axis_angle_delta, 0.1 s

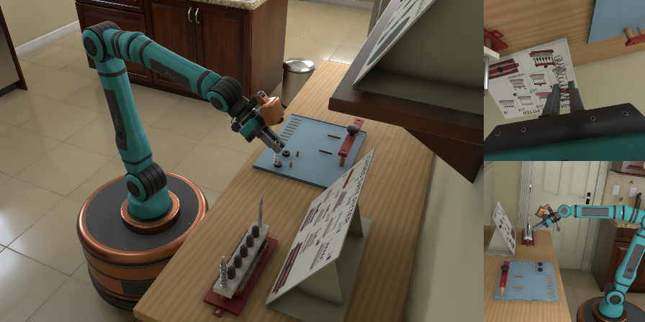R 676 80 204, 78 20 -59, -25 97 0, 16. Base. Camera 1278 -783 948, -52 60 -61, 75 66 1

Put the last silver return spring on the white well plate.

position: 2.2 -7.6 2.3; rotation: 0.00 0.02 -1.00 3.0; gripper: 1.2
